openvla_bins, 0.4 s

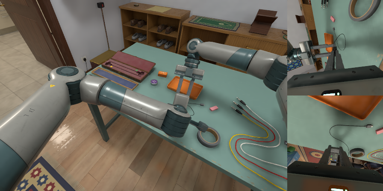R 189 23 695, -22 95 20, 92 27 -27, 34. L 167 39 630, 30 -13 94, -21 96 20, 6. Camera 583, 0 -71 -70

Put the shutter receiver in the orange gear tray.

128 128 128 128 128 128 0 127 128 126 127 128 128 51
